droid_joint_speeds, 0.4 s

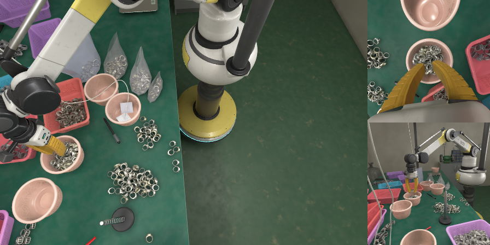R joints -33 66 119 4 87 -47, 657 429 100, 1 9 -100, 98 -18 0, 20. Torso joints 139. Camera 220 650 784, -3 -40 -92, -100 9 0

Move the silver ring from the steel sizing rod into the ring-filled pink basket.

[0.00, 0.12, 0.08, 0.00, 0.00, 0.00, 0.85, 0.000]
